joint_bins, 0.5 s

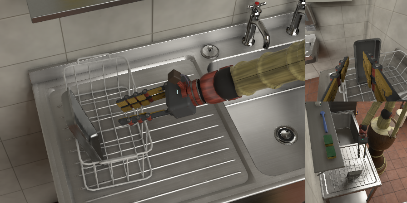R joints -32 -7 45 104 115 41 36, 475 473 291, 26 87 -42, 96 -28 4, 37. Torso joints 302. Camera -269 656 1350, 57 -19 -80, -31 -95 1

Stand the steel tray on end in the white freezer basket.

done
